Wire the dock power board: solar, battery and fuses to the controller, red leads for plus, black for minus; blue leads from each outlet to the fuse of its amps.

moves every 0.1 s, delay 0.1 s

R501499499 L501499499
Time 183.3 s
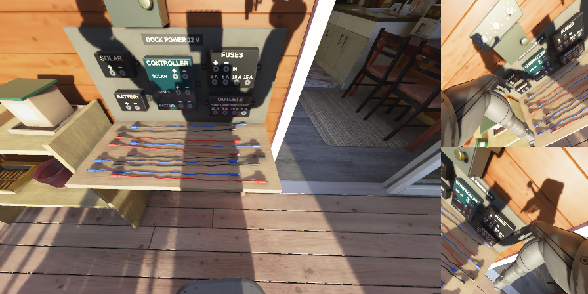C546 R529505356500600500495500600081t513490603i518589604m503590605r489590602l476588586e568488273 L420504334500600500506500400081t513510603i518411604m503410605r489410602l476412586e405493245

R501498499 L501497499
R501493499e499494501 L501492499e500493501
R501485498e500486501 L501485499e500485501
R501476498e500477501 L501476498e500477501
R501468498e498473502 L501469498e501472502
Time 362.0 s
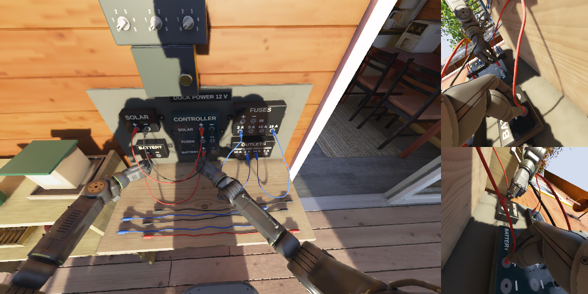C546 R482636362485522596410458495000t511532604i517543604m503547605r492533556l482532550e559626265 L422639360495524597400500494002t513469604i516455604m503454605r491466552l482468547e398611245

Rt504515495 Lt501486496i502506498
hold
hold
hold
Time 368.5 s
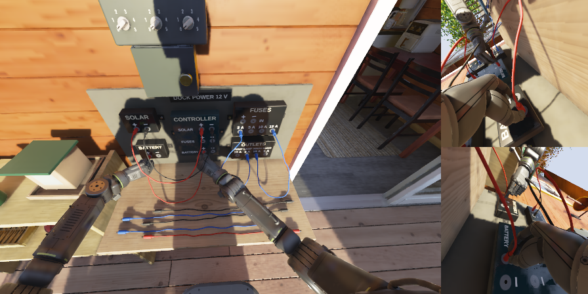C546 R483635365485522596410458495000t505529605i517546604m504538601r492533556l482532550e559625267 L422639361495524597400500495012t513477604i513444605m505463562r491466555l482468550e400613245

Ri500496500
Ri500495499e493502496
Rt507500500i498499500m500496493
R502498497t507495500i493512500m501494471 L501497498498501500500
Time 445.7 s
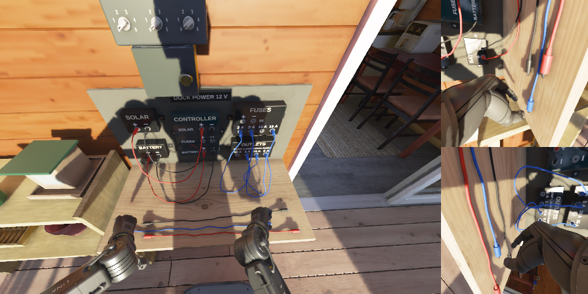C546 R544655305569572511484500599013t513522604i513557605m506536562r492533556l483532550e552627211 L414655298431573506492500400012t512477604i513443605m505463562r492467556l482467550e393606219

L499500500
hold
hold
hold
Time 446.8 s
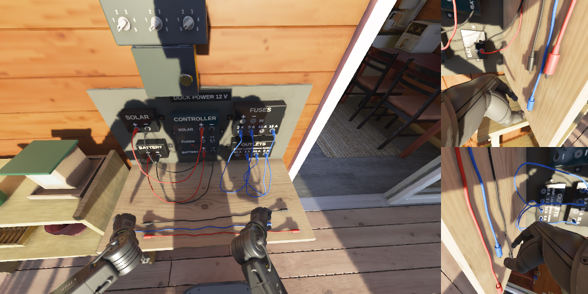C546 R544655305569572509487500599013t513522604i513557605m506536562r492533556l483532550e551627211 L413655299431572503496500400012t512477604i513443605m505463562r492467556l482467550e395608218

hold
hold
R500506501i500499500 L500506500e507505495
R500512503t500506499i500495499r500500499 L500512499e514510490
R500516503t500502500i500498500r499500500 L500515499500499500500e517512488
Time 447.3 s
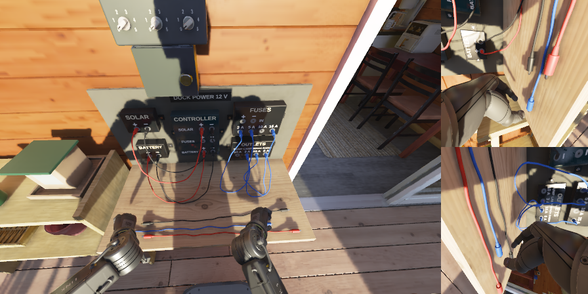C546 R544656305569572509487500599013t513522604i513557605m506536562r492533556l483532550e551627211 L413656299431572503496500400012t512477604i513443605m505463562r492467556l482467550e395609218

R500516503t500505499i500496499 L501515499e517512489
R500514501t501511497i501489497m500500498r500501498l500500498 L501514499e515510491
R500512501t500502500i500498500m499500500r500501500l500501500 L501512499e513508492
Rt501507498i501494498m500500499r500500499l500501499 Le509506494
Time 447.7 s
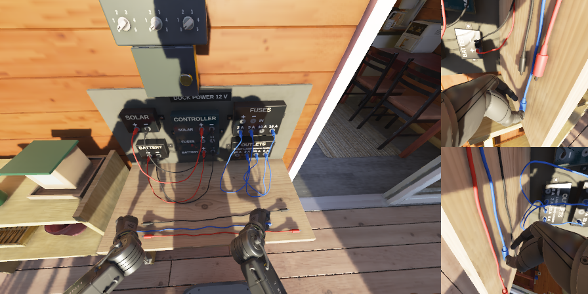C546 R544660306569572509487500599003t513528603i513551604m506536562r491534555l482532550e551628212 L413661299431572502497500400012t512477604i513443605m505463562r492467556l482467550e400612214

R501505500t500492502i499507502m500500501r500500501l500500501
Rt502493502i499507502
Rt502492502i499508502
Rt501497501i500502501
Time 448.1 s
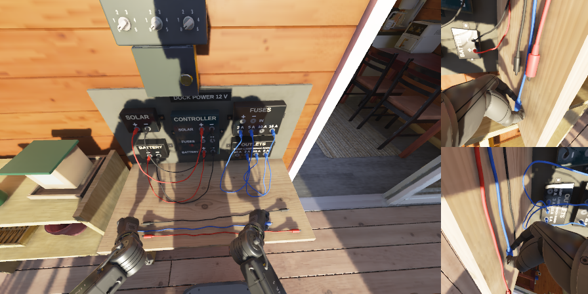C545 R544662306569572509487500599007t512525604i513553605m505536562r492534555l482533550e552628213 L413663299431572502497500400012t512477604i513443605m505463562r492467556l482467550e403614213

Rt500501500
Rt500506500i500496500 L500500500t501498500i500502500
R501501499t500508499i501492499 Lt501496500i500504500e503501498
R502501499i501492499 L499501500t500496500i500504500
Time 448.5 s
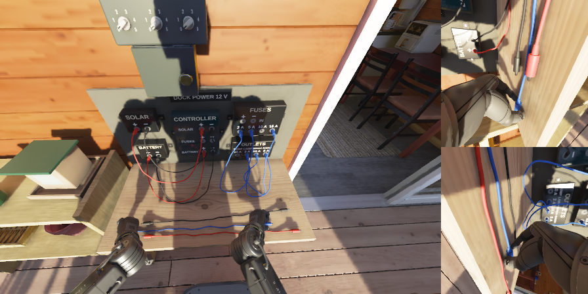C545 R544662306569572509487500599007t513525605i513554606m505536562r492534555l482533550e552628212 L413663299431572502497500400011t512477604i513443605m505463562r492467556l482467550e403614213

Rt500506500i501493500 Lt500496500i500505500e505502496
Rt501504499i501495499 Lt500496500i500505500
Rt501512496i502487495m500500498r500500498l500500499 Li501505500
Rt502519492i503480491m500500497l501500498 Lt501496500i501507500
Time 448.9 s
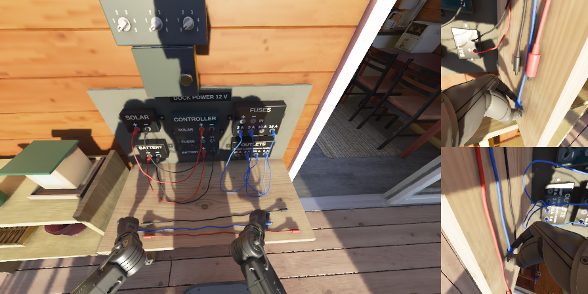C545 R544662306569572509487500599002t513529605i513551606m505536562r492534555l482533550e552628212 L413663299431572503497500400005t512472604i513447606m505463562r492467556l482467550e404614212

Rt502520491i504479490r500500497 Lt500496500i501508499
Rt502521491i501478490m500500497l501500498 Lt500498499i501507498
R500506499499499500500m500500497r500500498l501500498 L500501500t501490497i502514495m500500498r500499498l501500499
R501503500r500500498l500500498 Lt502483493i504521491m500500497r500500497l501500498
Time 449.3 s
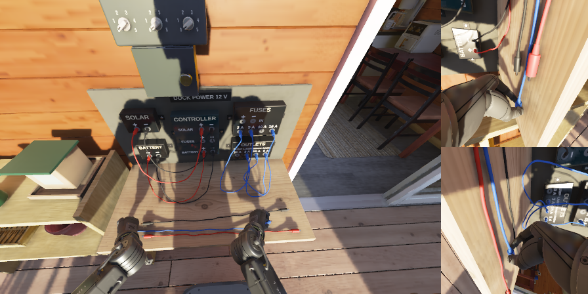C545 R544662306569572510486500599000t508530604i515548605m505537558r492534552l483533547e552628212 L413663299431572503497501400002t512470604i513449606m505463562r492466555l482467550e404614212

Rt507520492m500500497r500500498l500500498 Lt502480492i504523490
Lt502480492m500500497r500500498l500500498
Rm500500498r500500498l500500498 Li504523490r500500498l500500498
Lm500500497r500500498
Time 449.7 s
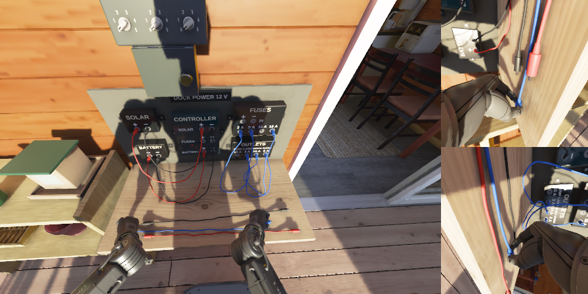C545 R544662306569571510486500599000t509530604i515548605m505537555r492534550l482533545e552628213 L413663299431572503497501400000t512469604i514450606m505463558r492466553l482467547e404614212

Rt506521492m500501498r500501498l500501499 Lt503481492r500500498l500500498
hold
Lm500500498r500500498l500499498
hold
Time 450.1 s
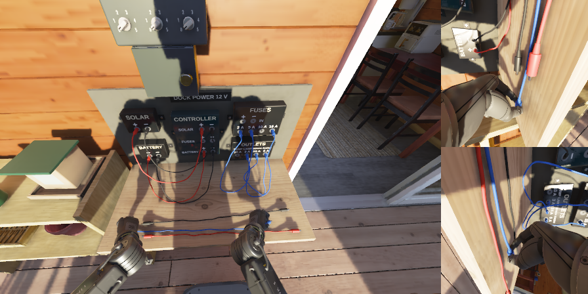C545 R544662306569571510486500599000t508530604i515548605m505538553r492535548l482534544e552628213 L413663299431572503497501400000t512469604i514450606m506463555r492467549l482466544e404614212

Rr500501499l500501499
Rt504513496i501487495 Lm500500498r500499498l500499499
R502502500t501502499i500498499r500499500l500499500
R502501500t500499500i500501500r500499501l500499501
Rt500499500i500502500
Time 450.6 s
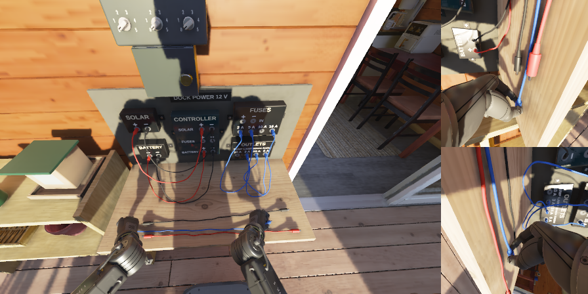C545 R544662306569571510486500599002t508528604i515548605m505538553r492534548l482534543e552628213 L413663299431572503497501400000t512469604i514450606m506463553r492466548l482465543e404614212

Rt500499500i500503500 Lm500499499r500499499
Rt500499499i500503500
Rt502495500i500507501m500499503r500500502l500500501
Rt503495500i498508501m500499506r500500503l501499503
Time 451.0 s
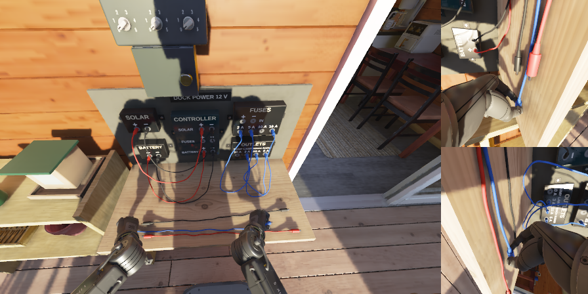C545 R544662306569572510486500599005t508526604i515550605m505537553r492534549l482534544e552628212 L413663299431572503497501400001t512469604i514450606m506462552r492465547l482465543e404614212

Rt504497501i498509501m500499506
Ri498507500m500500505
Ri498504500m500500504r500500502l500500501
Rt501501500i499499500m500500502l500500501
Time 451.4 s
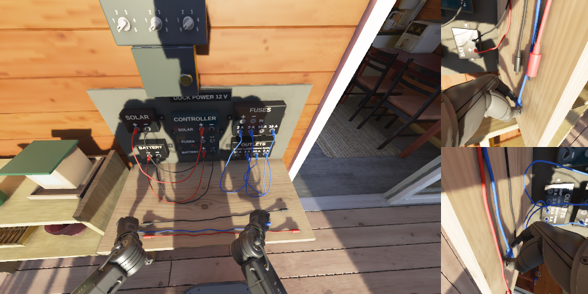C545 R544662306569572510486500599013t512522605i513559605m505536560r492534552l482533547e552628212 L413663299431572503497501400001t512469604i514450606m506462552r492465547l482465543e404614212

Ri500496500m500500502l500500501
R500500499t500506500i500495500r500500503l500500503
R499500498i501494500 Lt504481492r499499500
R498500497t500506500i501494500
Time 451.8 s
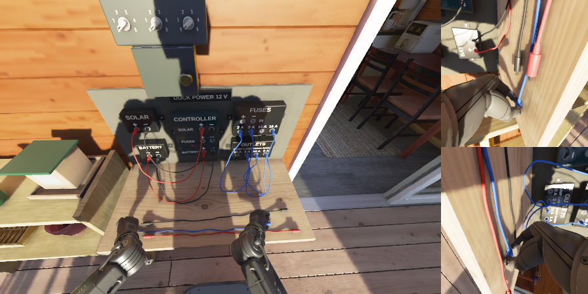C545 R544662306569572510486500599008t512525605i512556606m506536562r492534554l482532549e552628212 L413663299431572503497501400001t512469604i514450606m506462552r492465547l482465543e404614212

R498500497t500506500i501494500
Rt500506500i500494500
Rt500504499i500496499
R500500499t502511495i502488495m500500498r500500498l500500499
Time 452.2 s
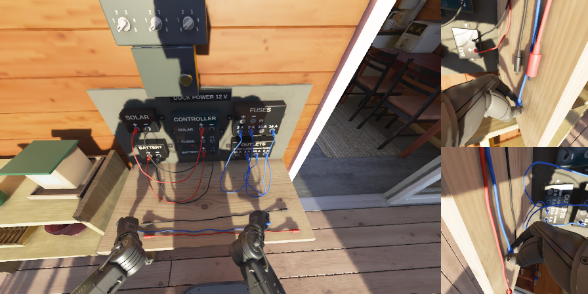C545 R544662305569572510486500599002t512530605i513552606m506536563r492534555l482533550e552627212 L413663299431572503497501400001t513469604i514450606m506462552r491464547l482465543e404614212

Rt503518492i504481492m500500497l501500498
Rt503521491i504479491r500500497
Rm500500497l501500498
Rm500500497r499500498l501500498
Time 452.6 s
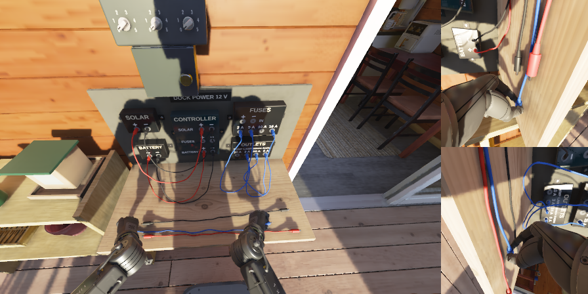C545 R544662305569572510486500599000t512531604i514550605m506536560r492534553l483533548e552627212 L413663299431572503497501400001t513469604i514450606m506462552r491464547l482465543e404614212

Rt503518492i503481492r499500498l500500498
Rt502512496i502487496m500500497r500500498l500500498
Rt502510497i501490497r500500498l500500498
Rt503512496i501487495m500500497r500500498
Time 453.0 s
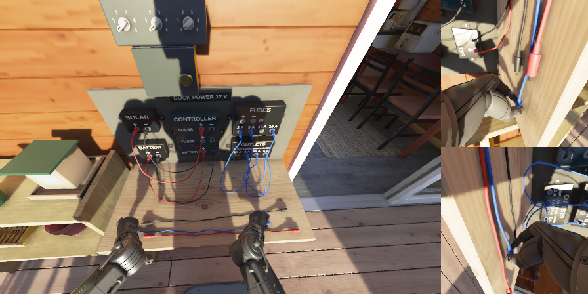C545 R544662305569572510486500599000t512531604i514551606m506536556r492534551l482533546e552627212 L413663299431572503497501400001t513469604i514450606m506462552r491464547l482465543e404614212

Rr500500498l500501498
Ri502487495m500501498r500501498
R500498500500497500500 L501498500e502501499
R500495501500493500500 L501493502499501500500e504502497
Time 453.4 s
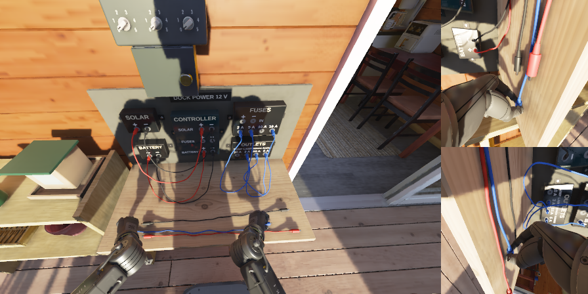C545 R544662305569572510486500599001t513530604i514550605m506537553r492534548l482534544e552627212 L413663299431572503497501400001t513469604i514450606m506462552r491464547l482465543e404614212

R500486503500487500500t502511496i501489496m500501499r500501499l500501499 L501480507499504500500e505502496
R500477505500481501500t502510497i501491497 L502465514500508500500t503485494i502518493l500500499e504502497
R500468509500477501500 L502451522500513500500t502491497i500512496e494497505
R500462512500475500500r499501499l500501500 L502443530500518500500i501511496
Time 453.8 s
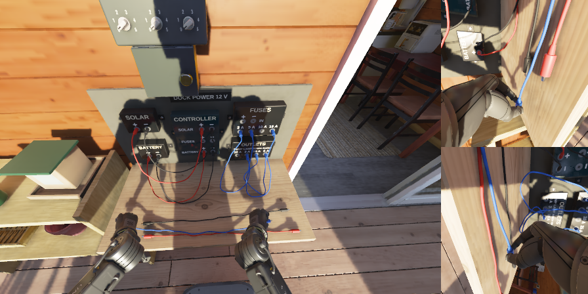C545 R543657307566572521470500595002t513530605i513551605m506538552r492535547l482535543e559627211 L413655302431572506491500400002t514470604i513450606m506462552r491464547l481465543e405615211

R501459516500474500500t501512496i501489496 L503438536500522501500i502512496
R501458518500474500500t501514495i502486495 L507437539500524500500t501488496i502514495
R502458519501474500500t501516494i502484494 L517440538500524500500t502485495i503516494
R502459519501474500500t501518493i503483493 L528443534501524500500t502483494i503518493e474481544
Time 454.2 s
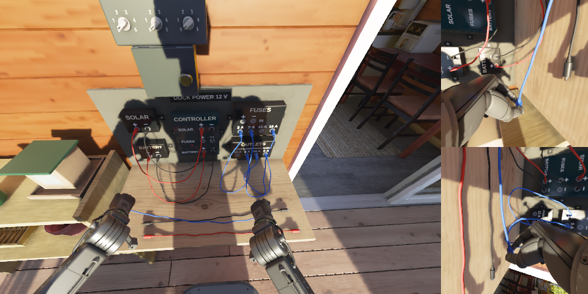C546 R543646312560572536448500586002t513530604i513550605m506538552r491536547l482535543e568627214 L414639313434572520471499404002t514470604i513450606m506462552r491464547l481465542e398611217

R503460520501474500500t502520492i504481492 L542449528501524500500t502481493i504520492e483488546
R503461520500474500500t502521491i504480491 L552455522501524500500t502480491i504522490
R503462521500474500500 L561463516500524500500
R504462522500474500500 L567469510500524500500
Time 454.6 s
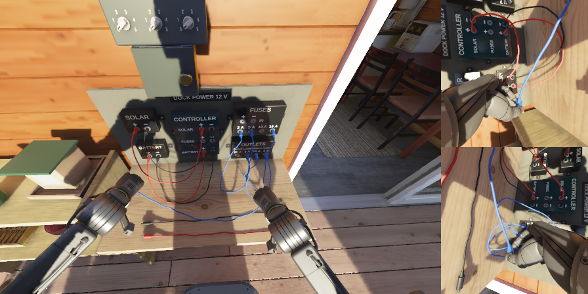C546 R543632319546572552425500566001t513531604i513550605m506538552r491536547l482535543e586624228 L429622322442572538446500416001t514470604i513450606m506462552r491464547l481465542e393608234

R504463523500473501500 L571475506500525500500
R505464523500473501500 L574480504500525500500e519507546
R505466524500473501500 L575485502500525499500e515499550
R505467525500474500500 L576490500500524499500e516496551
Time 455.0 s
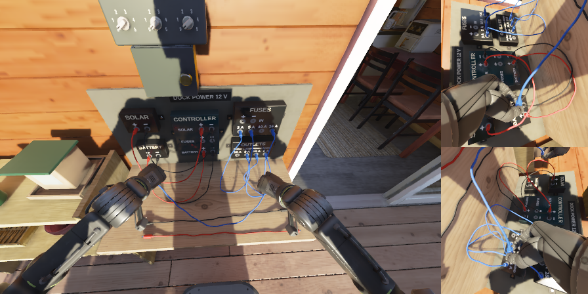C546 R544623326532572562411500546001t513531604i513550605m506538552r491536547l482535543e597619238 L448616325451572549428499430001t514470604i514450606m506462552r491464547l481465542e397611244

R505469527500474500500 L576496499500524499500e522501545
R505471529500474501500 L576501498500525499500
R505473531500475501500 L576507496500525499500
R505476532500475501500 L576511495500525499500
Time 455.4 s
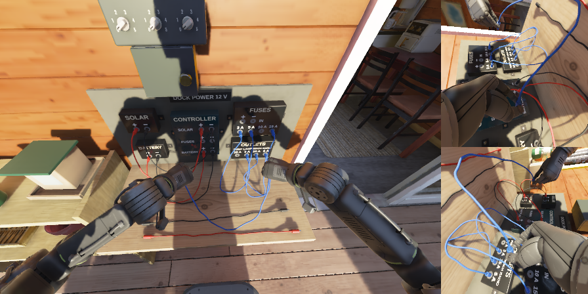C546 R544614334514572568402501519001t513531604i513550605m506538552r491536547l482535543e608607250 L471614325465572560413499450001t514470604i514450606m506462552r491464547l481465542e403611258

R503478533500479501500 L575517495500525499500
R502481534500484501500 L573521496500524499500
R500484534500490501500t501520492 L571526500500524499500t501480492
R499487534 L568530506500523499500
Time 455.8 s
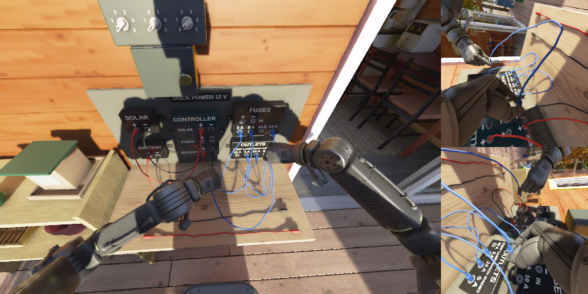C546 R545607346498572569400500497001t513531604i513550605m506538552r491536547l482535543e611598263 L496620324483572567403499477001t514470604i514450606m506462552r491464547l481465542e417615267

R498490534 L561534517500519499500
R498492533 L552538529500513499500
R498496531 L540540542500508499500
R498499529 L530539552
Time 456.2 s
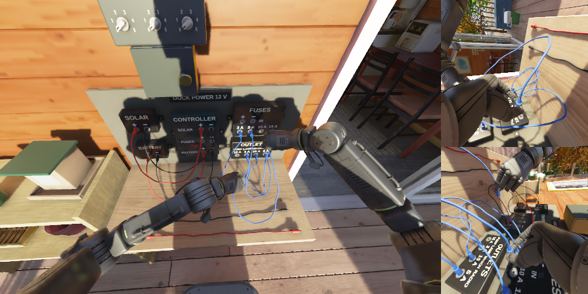C546 R545605355496572569400500495001t513531604i513550605m506538552r491536547l482535543e608598269 L512629330494572569400499492001t514470604i514451606m506462552r491464547l481465542e424616271

R497502524 L521533559
R498503521 L516526563
R498504516 L513518560
R498503513 L510512555
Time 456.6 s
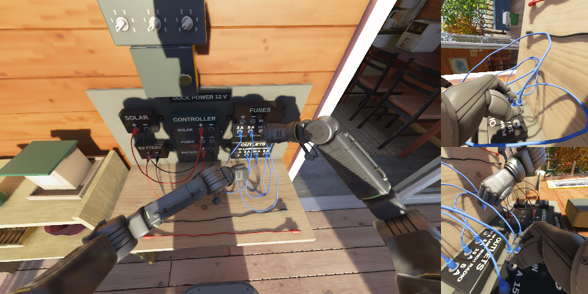C546 R544606363496572569400500495001t513531604i513550605m506538552r491536547l482535543e603598276 L520640350496572569400500495001t514470604i514451606m506462552r491464547l481465542e436612280

R498502509 L508508546
R498501506 L505506537
R499501504 L502504526
L500503517
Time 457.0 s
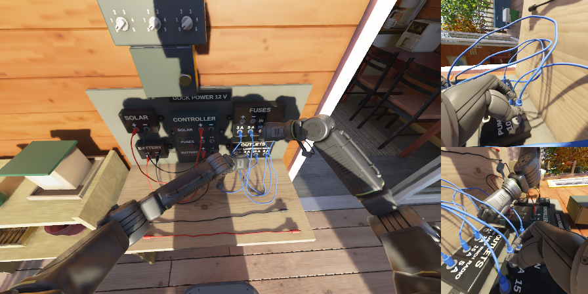C546 R544607366496572569400500495001t513531604i513550605m506538552r491536547l482535543e602598277 L522642362496572569400500495001t513470604i514451606m506462552r491464547l481465542e441608286

L500501509t501481493i503521491
Lt501487496i502515495
Lt500491497i501511496
Lt501490497
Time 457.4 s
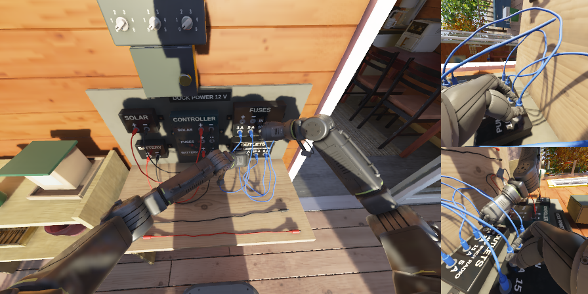C546 R544607366496572569400500495001t513531604i513550605m506538552r491536547l482535543e601598278 L522643365496572569400500495002t513471605i514451606m506462552r491464547l481465542e443606288

hold
hold
hold
hold
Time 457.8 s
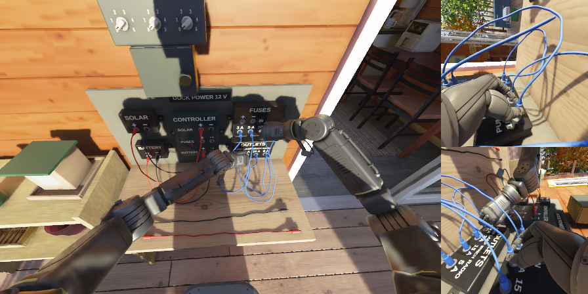C546 R544607366496572569400500495001t513531604i513550605m506538552r491536547l482535543e601598278 L522643365496572569400500495003t513472605i513451606m506462552r491464547l481465542e443606288

R498498498 L498499498
R497498498
hold
hold
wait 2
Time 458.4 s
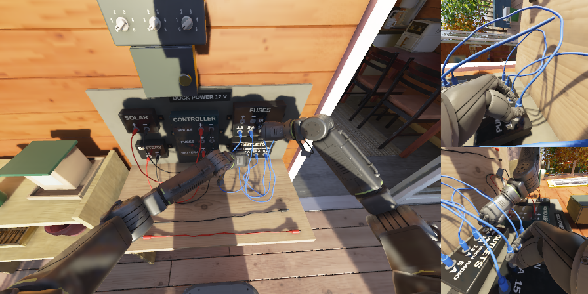C546 R543607366496572569400500495001t512531604i513550605m506538552r491536547l482535543e601598278 L522643365496572569400500495003t513472605i513451606m506462552r491464547l481465542e443606288

R500498502 L499500501
R500498504 L499500503
R500498504
R499499503 L499499502
R499499502 L499499502
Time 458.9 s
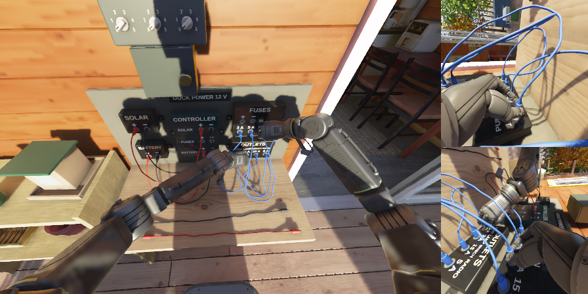C546 R544607367496572569400500495001t512531604i513550605m506538552r491536547l482535543e601598279 L522643366496572569400500495003t513472605i513451606m506462552r491464547l481465542e443606288

R499499503 L499499503
R499499503 L499499504
R499499504 L499499504
hold
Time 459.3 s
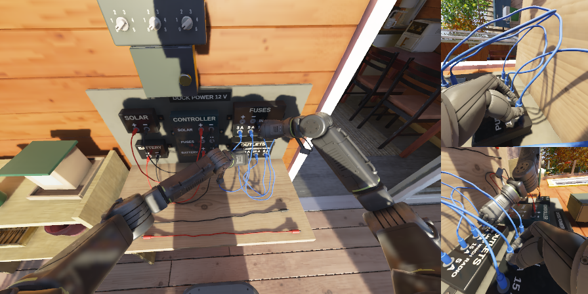C546 R543607368496572569400500495001t512531604i513550605m506538552r491536547l482535543e600598279 L522643367496572569400500495003t513471605i513451606m506462552r491464547l481465542e444605289

L499499501
Lt502487496
Lt501485495i502513496
Lt502483494i503515495
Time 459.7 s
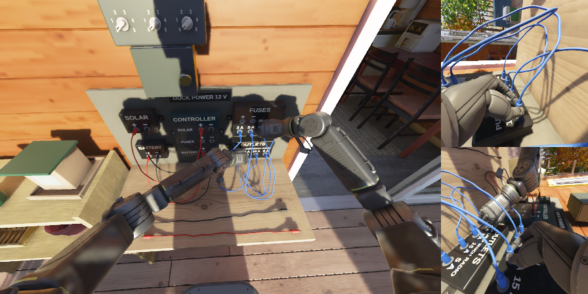C546 R544607369496572569400500495001t513531604i513550605m506538552r491536547l482535543e600598280 L522643368496572569400500495002t513471605i513451606m506462552r491464547l481465542e444605289

Lt501482493i503518493
Lt501480492i503520491
Lt502479491i504522490
hold
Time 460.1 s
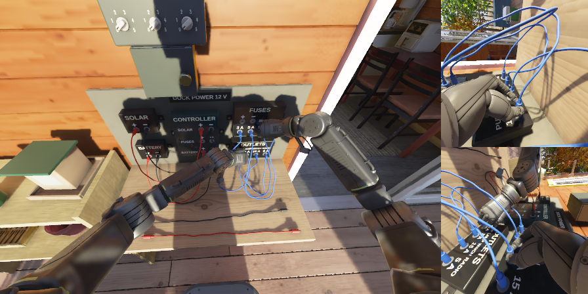C546 R543607369496572569400500495001t513531604i513550605m506538552r491536547l482535543e600598280 L521643368496572569400500495002t513470604i514451606m506462552r491464547l481465542e444605289

Lt501485494i502515494
Lt501483493i503517493
R499499500t502524489i504477489 L499499500500501500500t502478491i504522490
R499499502500498500500t503527486i505474486 L498499502500504500500t502475489i504525488
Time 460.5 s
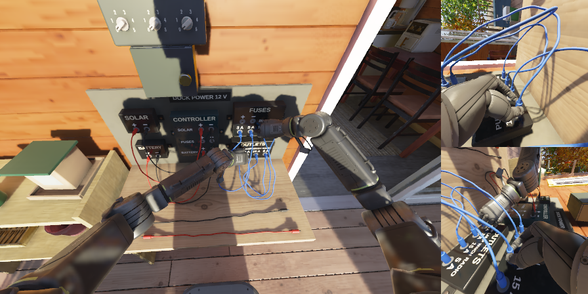C546 R543607369496572569400500495001t513531604i513550605m506538552r491536547l482535543e600598280 L522643368496572569400500495002t513470604i513451606m506462552r491464547l481465542e444605289

R499499503500496500500t503528486i505473486 L497499504500507500500t503472487i506527486
R499499504500494500500 L496499506500510500500t503471485i506529484
R500500505500493500500 L496499508500512500500
R500500506500493500500 L495500510500513500500t502472486
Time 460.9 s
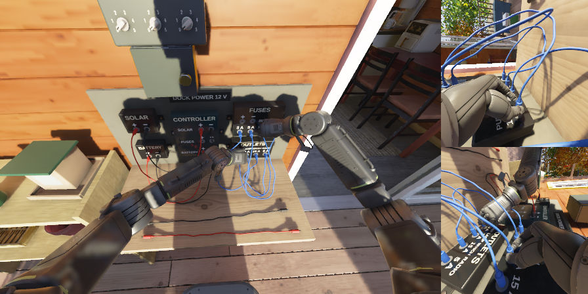C546 R543606370494572569400500491000t513531604i514550605m506538552r491536547l482535543e599597281 L521643369501572569400500502001t515469604i513451606m506462552r491464547l481465542e443603291

R500501507500493500500 L495500511500513500500t500473486
L495500510
hold
L496500507t497475488
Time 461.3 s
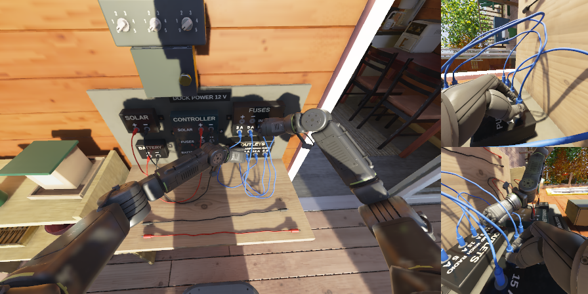C545 R544606372489572569401500485000t514531604i514550605m506538552r491536547l482535543e598597284 L521643371509572568401500514000t518468603i513450606m506462552r491464547l481465542e442599295

hold
Lt494477488i506531483
hold
L497501505501500500500
